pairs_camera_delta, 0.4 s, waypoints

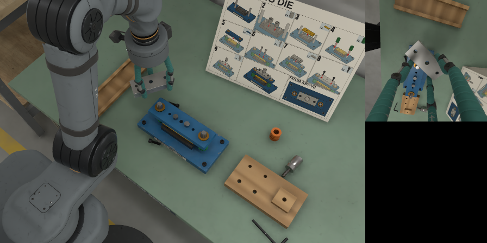R -78 -105 992, 4 48 88, -33 -83 46, 68. Camera 970, -4 -48 -88

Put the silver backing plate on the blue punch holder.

position x=+33 y=+34 z=-31 rotation rx=+0.7 ry=+12.2 rz=+22.8 grip=-9
